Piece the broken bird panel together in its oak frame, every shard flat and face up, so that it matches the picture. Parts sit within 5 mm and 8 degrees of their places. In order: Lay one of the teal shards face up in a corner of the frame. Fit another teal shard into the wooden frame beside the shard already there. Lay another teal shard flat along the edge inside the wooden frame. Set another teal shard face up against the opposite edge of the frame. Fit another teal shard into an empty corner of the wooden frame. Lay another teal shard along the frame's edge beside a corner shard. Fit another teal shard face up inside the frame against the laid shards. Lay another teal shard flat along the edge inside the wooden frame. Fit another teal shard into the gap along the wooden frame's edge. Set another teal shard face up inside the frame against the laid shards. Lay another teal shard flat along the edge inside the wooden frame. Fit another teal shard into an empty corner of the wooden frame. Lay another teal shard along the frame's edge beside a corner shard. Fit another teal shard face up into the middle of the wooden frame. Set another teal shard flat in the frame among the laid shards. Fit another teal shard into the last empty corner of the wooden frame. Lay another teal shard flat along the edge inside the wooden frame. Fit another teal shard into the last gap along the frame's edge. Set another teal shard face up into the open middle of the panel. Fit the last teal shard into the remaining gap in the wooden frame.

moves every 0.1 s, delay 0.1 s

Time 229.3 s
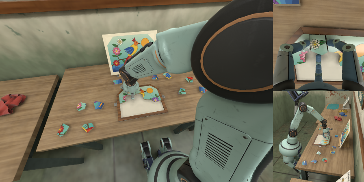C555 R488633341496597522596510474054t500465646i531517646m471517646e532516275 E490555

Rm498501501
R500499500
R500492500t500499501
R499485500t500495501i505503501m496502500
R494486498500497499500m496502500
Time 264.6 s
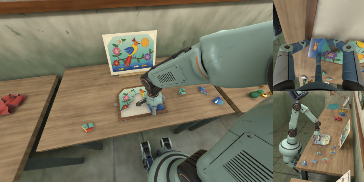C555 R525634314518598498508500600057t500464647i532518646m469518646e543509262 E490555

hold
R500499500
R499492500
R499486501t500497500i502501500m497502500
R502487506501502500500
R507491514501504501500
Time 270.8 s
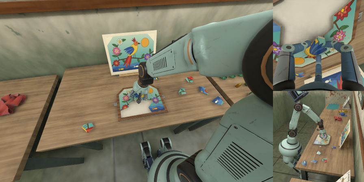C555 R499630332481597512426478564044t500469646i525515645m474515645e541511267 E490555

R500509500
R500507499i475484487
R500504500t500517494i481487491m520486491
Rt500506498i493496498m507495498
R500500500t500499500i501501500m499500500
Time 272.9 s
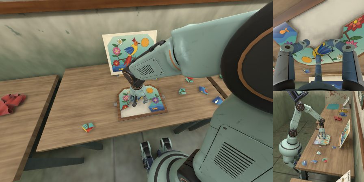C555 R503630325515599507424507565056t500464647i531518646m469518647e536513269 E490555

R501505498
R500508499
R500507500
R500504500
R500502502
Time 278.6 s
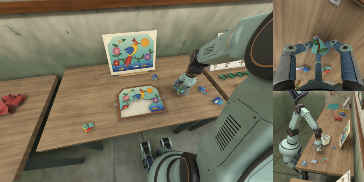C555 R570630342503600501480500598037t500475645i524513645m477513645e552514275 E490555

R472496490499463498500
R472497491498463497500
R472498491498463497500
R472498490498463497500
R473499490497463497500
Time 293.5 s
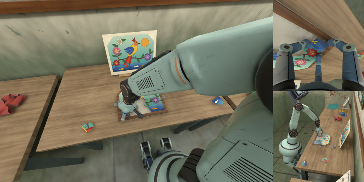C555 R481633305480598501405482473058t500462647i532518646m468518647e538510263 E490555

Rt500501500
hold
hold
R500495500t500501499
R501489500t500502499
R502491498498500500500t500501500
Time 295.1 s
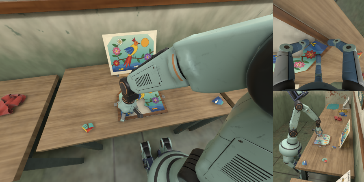C555 R481633303481598495405481474058t500463647i532518646m468518647e538511264 E490555

R497500499
hold
hold
Rm499500500
hold
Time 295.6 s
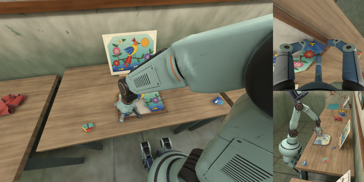C555 R480633303481598495405481474058t500462647i532518646m468519647e537511264 E490555

R500499500
R501493500
R503487501t500497500i504502500m497502500
R508489503500503499500
R515493505499506499500t500497500
R527495508498511498500
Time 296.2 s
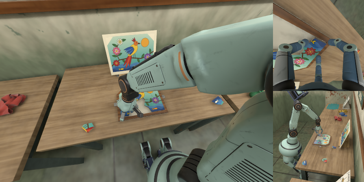C555 R483629303482598495405481477064t500460647i535520646m466520647e541509261 E490555

R539494511498516498500
R549494514497521497500
R556495515496524496500
R560497516497526496500
R560499514497525496500
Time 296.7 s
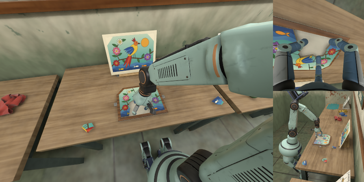C555 R507626310484599496402485513066t500459647i535520646m465520647e547507254 E490555

R559500513497525496500
R559500513497525496500
R561501513498525496500
R560501511498525495500
R560502510497526495500
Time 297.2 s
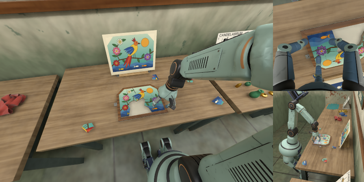C555 R540626318487599497418491557066t500459647i535520646m465520647e547507254 E490555

R561502510498526496500
R562502510498526496500
R561502508498525496500
R561502507499525496500
R561502507499525496500
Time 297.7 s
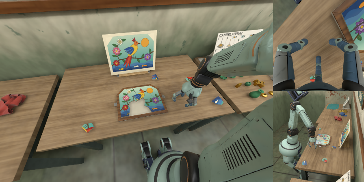C555 R573627323491600498454498589066t500459647i535520646m465520647e551510264 E490555

R561502506499525496500
R561503505499525496500
R562504504499526496500
R562506503499526497500
R560507502500524497500
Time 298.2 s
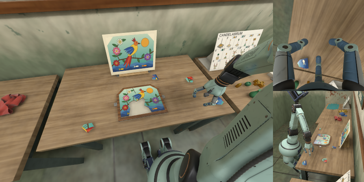C555 R606628325496600499500501600066t500459647i535520646m465520647e564515275 E490555

R558508501500524497500
R548508501500520497500
R538508501500516497500
R525506500500510498500
R515504500500506499500
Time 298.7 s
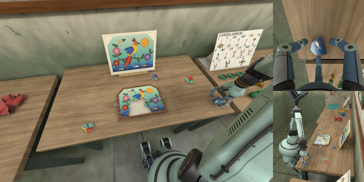C555 R632632326499600500537501593066t500459647i535520646m465520647e577521281 E490555

R507502500
hold
hold
hold
hold
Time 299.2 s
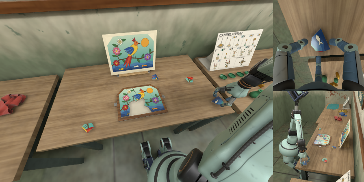C555 R635633326499600500540500592066t500459647i535520646m465520647e578522281 E490555

R500507501
R500513501t500506500i495497500m505497500
R500513501500499500500t500502500i497499500m503498500
R500509500t500510498i487493497m513493497
R500505500t500505500i496498500m504498500
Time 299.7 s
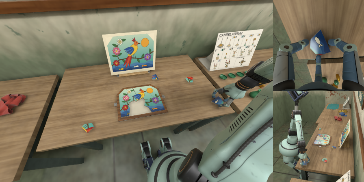C555 R635637326500600500539500592058t500462647i532519646m468518646e580523283 E490555

Rt500504501i500500501m503498501
Rt500506498i492496498m507496498
Rt500515495i480488493m519489493
Rt500523490i470483485m529484485
Rt500522491
R500500499m527485486
R500491500i472483486
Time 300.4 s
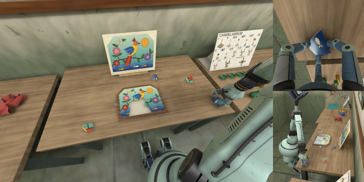C555 R635637326500600500539500592048t500468646i528517646m473515645e580523283 E490555

R499482500m527486487
R493484499500496499500
R486491498500491499500
R474495497500484499500
R464494496500478499500
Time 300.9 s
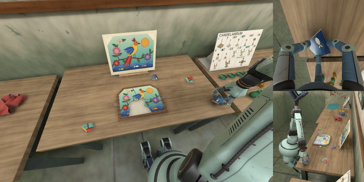C555 R630632326501600500530500595048t500468646i528517646m473515645e574519279 E490555

R453493495499472498500
R448494494499468498500
R444496493499466498500
R444497494499466499500
R446497494499466499500
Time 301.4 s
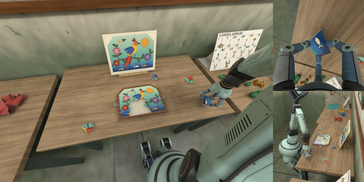C555 R604629322505600501474501597048t500468646i528517646m473515645e557511268 E490555

R445498494498466498500i471483485m528487487
R445498494498467498500
R445498494498467499500
R445499493497466498500
R445499493497466498500
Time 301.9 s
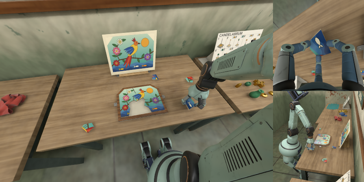C555 R574628319509600502421506561048t500468646i529517646m473516645e547507255 E490555

R444499494496466498500
R445499494496466498500
R445500495496467499500
R445500494496467499500
R445500494495467498500
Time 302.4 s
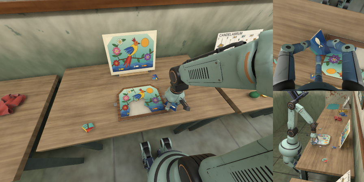C555 R543627315514599502401514501048t500468646i529517646m473516645e548507251 E490555

R444501495495466498500
R446503495495467498500
R448504495495469498500
R457505496495475498500
R466505497496480499500
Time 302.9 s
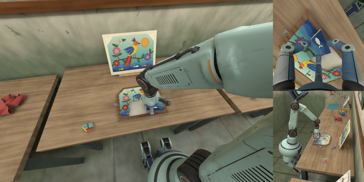C555 R515629312518598504420517443048t500468646i529517646m473516645e543509260 E490555

R477504498497486500500
R487502499498493500500
R494501499499497500500
Rt500520492m528488487
hold
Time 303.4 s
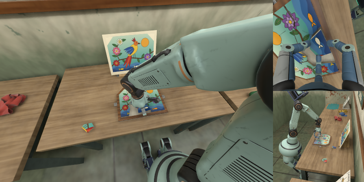C555 R506630311519598503432515428048t500468646i529517646m473516645e539510263 E490555

hold
R500501501500501500500
R501504501500502500500
R501507501
R500509500
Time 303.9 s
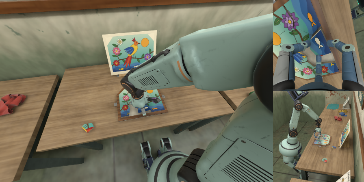C555 R506631311519598503430515430048t500468645i529517646m474516645e538511264 E490555

R500507500
R500504500t500515495i477488490m522490491
Rt500505499i492496498m508497498
Rt500499500i501500500m499500500
Rt500497500i502501500m498501500
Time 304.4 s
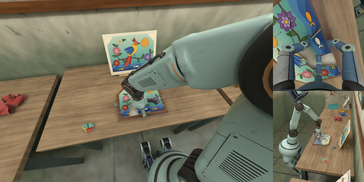C555 R506634311519598503430515430050t500467646i530517646m473517646e537511266 E490555

Rm498501500
hold
Rm499501500
Rt500499500i501501500m498501500
Rt500498501
Rm498501501
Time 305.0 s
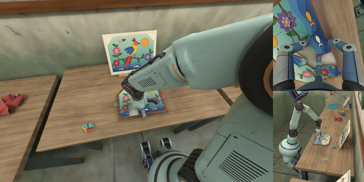C555 R506634311519598503430515430057t500463647i532519646m470518646e537511266 E490555

Rt500499500
hold
R502501500
R504501500m498501500
R505501499m498500500
R505501499
R504501500
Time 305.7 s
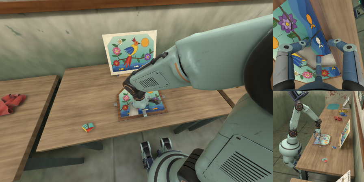C555 R508634311518598503430515430059t500463646i532519646m467519646e538511265 E490555

R503501500
R502501500
Rm500499500
hold
hold
R500492500m501498500
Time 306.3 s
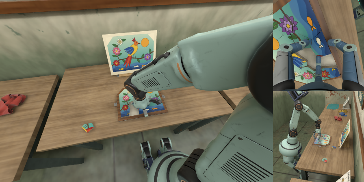C555 R509634311518598503430515430059t500463646i532519646m467519646e539511265 E490555

R499484501i501500501m499499501
R501486506500501500500t500504499i495497499m505497499
R504491514500501501500t500510498i487492497m513493497
R510493526500502502500t500502500i496498499m504498499
R514492537500503503500t500496501i504502501m497503501
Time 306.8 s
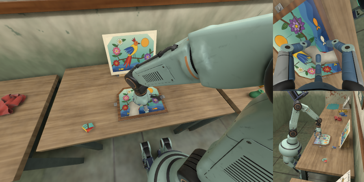C555 R511627317517599502429514431042t500469645i524514644m475514645e541510263 E490555

R518495547500503503500i507504502
R520498553500503504500t500497501
R521500555500504504500
R521501555501504504500
R521503556501504504500
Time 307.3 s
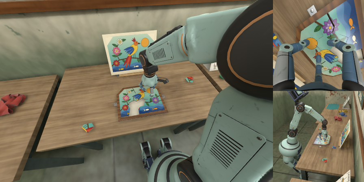C555 R521626345509600500424507436056t500464647i531518646m469518646e539515277 E490555

R521504556501504504500
R521506554501504504500
R520508552500504504500
R516510543500503503500
R512511533501502502500
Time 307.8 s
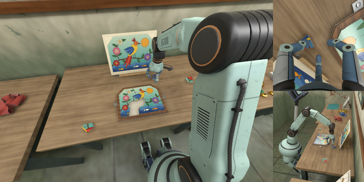C555 R531630373502600499419501442056t500464647i531518646m469518646e541528297 E490555

R508509522501501502500
R505506513501501501500
hold
R500501501
hold
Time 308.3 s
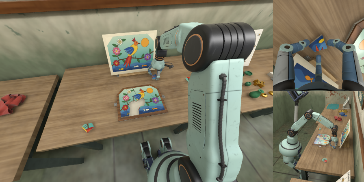C555 R534632380500600500418500443056t500464647i531518646m469518646e542533302 E490555

hold
R499507500
R499513500t500506500i495497500m504497500
R499513500t500502500i498499500m502498500
R500509500t500510497i488493496m512493496
Rt500505500i496498500m504498500
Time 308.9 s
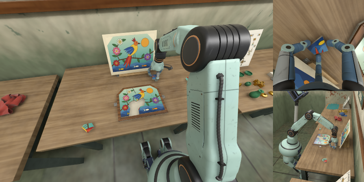C555 R534637380500600500418500443049t500467647i528516646m472516646e542534304 E490555

Rm502499501
Rt500504499i494497499m506496499
Rt500513495i482489492m518489492
Rt500522490i473484484m527484484
Ri474485485m526485485
R500500499i475486486
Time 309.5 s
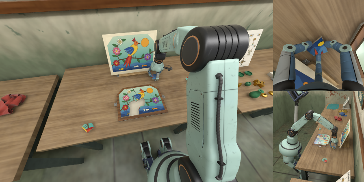C555 R534637380500600500418500443038t500472646i523513645m477514645e542534304 E490555

R500491499
R499482499500501500500
R497483495500504500500
R493490488500508501500
R487493477499515501500
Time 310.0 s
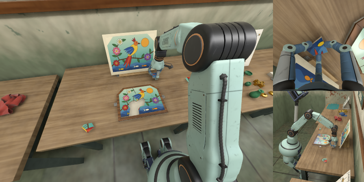C555 R533632378500600500416500446038t500472646i523513645m477514645e542531300 E490555

R482492467498521502500
R477493458498527502500m524484486
R473494453498531502500
R472496450498532502500
R472497449497532502500
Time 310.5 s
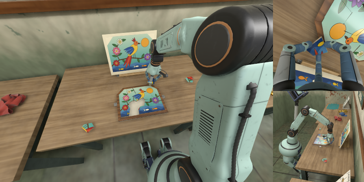C555 R521628357497600499401496490038t500472646i522513645m477514645e540519284 E490555

R472498449496533503500
R473499451496532503500
R472499451495532502500
R472499451495532502500
R473501452495531502500
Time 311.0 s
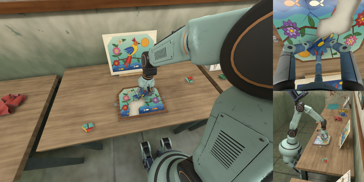C555 R506628330491600496413494549038t500472646i522513645m477514645e540512268 E490555

R475503454495529501500
R478504461495525501500
R483505471496520501500
R489504481497513501500
R493503488498507501500
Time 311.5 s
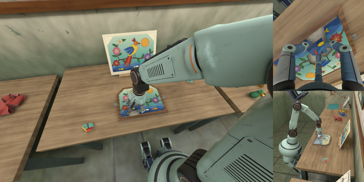C555 R494630309487599494445498584038t500472646i522513645m477514645e542509262 E490555

R497501495499503501500
hold
Rm524483486
hold
R500501500
